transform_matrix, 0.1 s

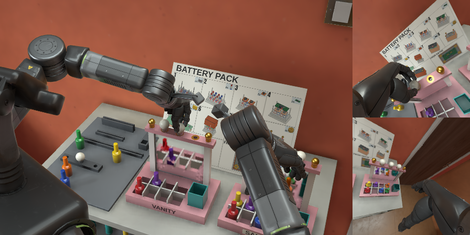R 459 -293 343, -1 0 -100, 96 -26 0, 96, tips 15 -12 123, 21 106 124, 4 106 125, -13 107 122, -28 104 102. L 567 79 242, 0 0 -100, -93 -36 0, 18, tips 14 -30 124, 27 -63 125, 8 -64 126, -11 -43 56, -22 -42 51. Camera -201 -626 1039, 59 55 -59, 68 -73 -1
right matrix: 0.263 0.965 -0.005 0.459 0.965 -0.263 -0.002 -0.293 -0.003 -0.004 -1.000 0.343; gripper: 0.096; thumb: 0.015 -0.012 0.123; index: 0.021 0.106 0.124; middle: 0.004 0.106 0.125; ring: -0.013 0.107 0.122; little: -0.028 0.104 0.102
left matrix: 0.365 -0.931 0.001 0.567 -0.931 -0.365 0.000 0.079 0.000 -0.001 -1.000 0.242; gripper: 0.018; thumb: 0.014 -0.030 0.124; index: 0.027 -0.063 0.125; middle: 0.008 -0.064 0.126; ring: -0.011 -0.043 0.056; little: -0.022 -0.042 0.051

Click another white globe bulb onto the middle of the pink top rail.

right matrix: 0.262 0.965 -0.005 0.459 0.965 -0.262 -0.003 -0.292 -0.004 -0.004 -1.000 0.343
left matrix: 0.364 -0.931 0.000 0.567 -0.931 -0.364 -0.001 0.079 0.001 0.000 -1.000 0.242; gripper: 0.004; thumb: 0.017 -0.049 0.117; index: 0.024 -0.054 0.122; middle: 0.006 -0.053 0.121; ring: -0.010 -0.043 0.056; little: -0.022 -0.041 0.052
